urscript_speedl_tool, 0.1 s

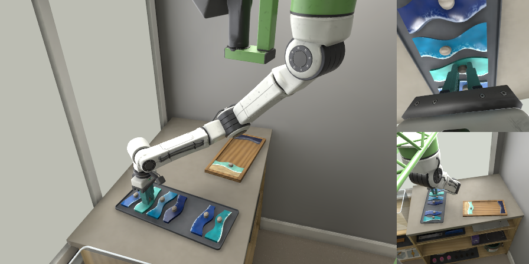R -223 775 831, 0 100 0, -46 0 -89, 21. Base. Camera 802, -2 50 86, 100 4 0

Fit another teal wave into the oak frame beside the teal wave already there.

speedl(in_tool([-0.001, 0.001, -0.057, 0.00, 0.00, 0.00]), a=5)
rq_move(224)
set_base([0.000, 0.000, 0.00])
